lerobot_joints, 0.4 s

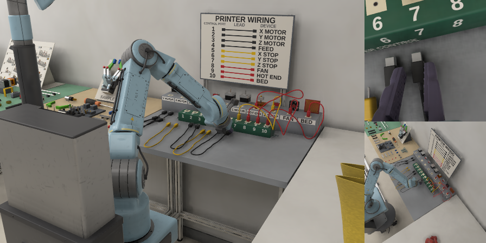R joints -31 41 -56 117 108 43 61, 639 -74 873, 73 -3 -68, -2 -100 1, 25. Torso joints 400. Base. Camera -644 -628 1419, 80 49 -34, 52 -86 -1
{"j1.pos": -31.2, "j2.pos": 41.5, "j3.pos": -56.0, "j4.pos": 116.9, "j5.pos": 107.6, "j6.pos": 43.2, "j7.pos": 60.9, "grip.pos": 34, "t1.pos": 399.7, "forward.pos": 0.0, "left.pos": 0.0, "turn_left.pos": 0.0}

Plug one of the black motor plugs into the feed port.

{"j1.pos": -31.1, "j2.pos": 42.5, "j3.pos": -55.8, "j4.pos": 117.5, "j5.pos": 109.5, "j6.pos": 44.6, "j7.pos": 59.0, "grip.pos": 24, "t1.pos": 399.7, "forward.pos": -0.1, "left.pos": 0.2, "turn_left.pos": 0.0}
